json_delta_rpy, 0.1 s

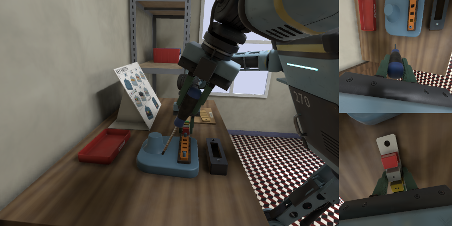R 486 -190 14, -1 0 -100, 100 0 -1, 35. L 483 199 241, 38 -18 -91, -89 20 -41, 29. Base. Camera 487 644 364, 8 -95 -31, -100 -9 2

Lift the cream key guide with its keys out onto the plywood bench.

{"right": {"grip": 0.48}, "left": {"grip": 0.00}}
